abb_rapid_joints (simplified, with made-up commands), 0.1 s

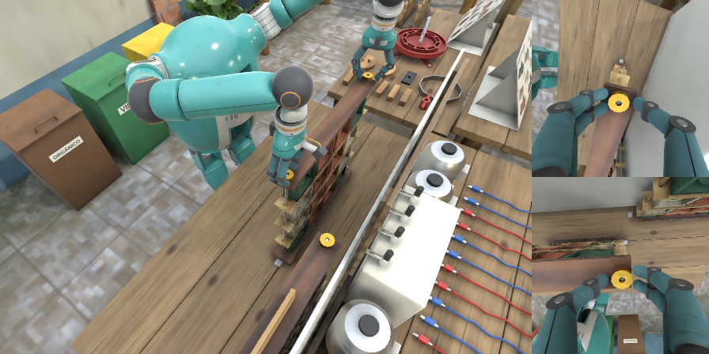R joints 117 49 -84 62 -68 102 -63, 542 -172 486, 0 0 -100, 21 -98 0, 34, tips 0 -26 146, 12 25 146, -12 25 147. L joints 128 75 -100 92 -59 96 64, 445 277 485, 0 1 -100, 91 42 0, 34, tips 0 26 145, 12 -25 147, -12 -25 147. Torso joints 486. Base. Camera 839 -498 1049, -46 40 -80, 68 73 -3
T_ROB_R: MoveAbsJ [117.1,48.9,-84.0,61.7,-67.9,102.2,-63.2], v10, fine, tool0;
T_ROB_R: g_MoveTo 33.6;
T_ROB_R: Set_thumb [0.0,-25.8,145.5];
T_ROB_R: Set_index [11.5,24.6,146.3];
T_ROB_R: Set_middle [-11.5,25.2,146.8];
T_ROB_L: MoveAbsJ [128.0,75.0,-99.9,91.9,-59.3,95.7,64.5], v10, fine, tool0;
T_ROB_L: g_MoveTo 34.4;
T_ROB_L: Set_thumb [0.0,26.4,145.3];
T_ROB_L: Set_index [11.5,-24.9,146.6];
T_ROB_L: Set_middle [-11.5,-25.3,146.7];
Set_torso [486.0];
Set_base [0.0,0.0,0.0];

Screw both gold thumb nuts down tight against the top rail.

T_ROB_R: MoveAbsJ [115.4,48.6,-80.8,61.6,-70.1,103.8,-91.2], v150, fine, tool0;
T_ROB_R: g_MoveTo 34.3;
T_ROB_R: Set_thumb [0.0,-25.9,145.5];
T_ROB_R: Set_index [11.5,24.7,146.2];
T_ROB_R: Set_middle [-11.5,25.8,146.7];
T_ROB_L: MoveAbsJ [129.6,74.7,-102.6,91.7,-58.2,94.6,92.0], v150, fine, tool0;
T_ROB_L: Set_thumb [0.0,26.5,145.2];
T_ROB_L: Set_index [11.5,-24.2,146.6];
Set_base [0.1,-0.2,0.0];
